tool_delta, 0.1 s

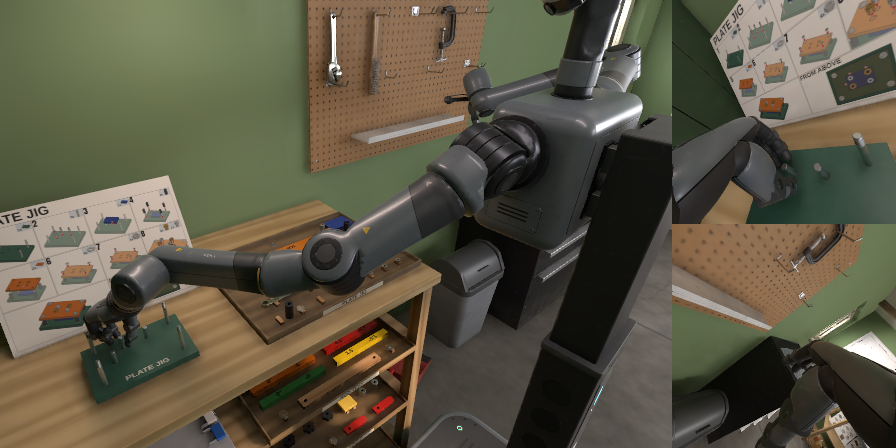R 485 381 1393, 30 93 21, 27 -29 92, 96, tips 17 -13 122, 29 106 123, 6 107 125, -18 107 121. L -443 639 644, -4 100 3, 95 5 -32, 22, tips 17 -28 123, 25 -66 124, 6 -66 124, -13 -40 66. Base. Camera 687, 1 49 87, 100 -1 0

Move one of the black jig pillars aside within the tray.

Rt500500500i500500500m500500500r500500500 L500499491500500500507t500505500i500495500m500495500r500500500 B500500500
